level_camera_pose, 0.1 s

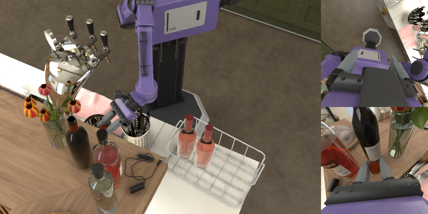R -190 1352 808, -74 47 -48, -54 0 84, 32. L 161 1096 1242, 0 100 0, -95 0 -32, 94. Camera 1486, 1 83 55, 100 -1 0
R452838452426547452446500584032 L540774561500600500405500468094

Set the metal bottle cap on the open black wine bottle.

R451819451426547452446500584000 L540774560
